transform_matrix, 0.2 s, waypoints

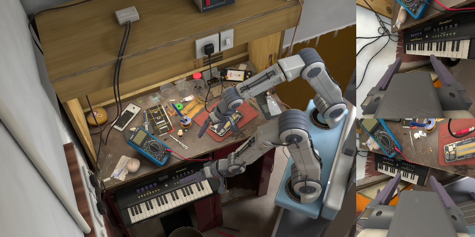R 690 132 186, 34 13 -93, -57 -76 -31, 80. L 694 327 103, 70 24 -67, -43 -61 -67, 80. Camera 296 999 1597, 31 -50 -81, -90 -42 -9
right matrix: 0.751 -0.565 0.340 0.690 -0.633 -0.763 0.130 0.132 0.186 -0.313 -0.931 0.186; gripper: 0.080
left matrix: 0.567 -0.435 0.699 0.694 -0.758 -0.607 0.238 0.327 0.321 -0.666 -0.674 0.103; gripper: 0.080

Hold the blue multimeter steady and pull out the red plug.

right matrix: 0.751 -0.566 0.339 0.690 -0.633 -0.763 0.130 0.132 0.185 -0.312 -0.932 0.185
left matrix: 0.568 -0.435 0.699 0.694 -0.758 -0.607 0.238 0.327 0.321 -0.665 -0.674 0.102
